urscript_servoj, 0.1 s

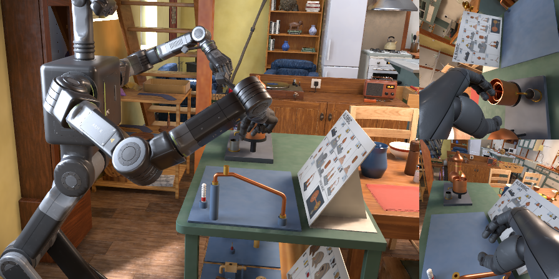R joints 64 39 -26 73 102 -94 -17, 511 -217 279, -25 44 -86, 60 77 22, 24, tips 15 27 124, 24 66 125, 6 66 125, -10 41 66, -21 39 59. L joints 82 86 -57 97 110 -76 -52, 422 449 302, 29 14 -95, -52 85 -3, 36, tips 15 -21 124, 24 -72 126, 7 -72 126, -10 -40 66, -21 -39 60. Torso joints 363. Base. Camera 463 -1359 609, -5 95 -30, 100 6 3
servoj([1.1215, 0.6803, -0.4510, 1.2814, 1.7813, -1.6333, -0.3022]) # right
rq_move(192) # right
set_thumb([0.015, 0.027, 0.124]) # right
set_index([0.024, 0.066, 0.125]) # right
set_middle([0.006, 0.066, 0.125]) # right
set_ring([-0.010, 0.041, 0.066]) # right
set_little([-0.021, 0.039, 0.059]) # right
servoj([1.4342, 1.5069, -0.9905, 1.6919, 1.9167, -1.3235, -0.9020]) # left
rq_move(159) # left
set_thumb([0.015, -0.021, 0.124]) # left
set_index([0.024, -0.072, 0.126]) # left
set_middle([0.007, -0.072, 0.126]) # left
set_ring([-0.010, -0.040, 0.066]) # left
set_little([-0.021, -0.039, 0.060]) # left
set_torso([0.363])
set_base([0.000, 0.000, 0.0000])

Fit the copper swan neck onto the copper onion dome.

servoj([1.1656, 0.6158, -0.5060, 1.1506, 1.7491, -1.7111, -0.5276]) # right
set_little([-0.021, 0.039, 0.060]) # right
servoj([1.4349, 1.5040, -0.9906, 1.6888, 1.9167, -1.3265, -0.9015]) # left
set_base([0.000, 0.000, 0.0002])
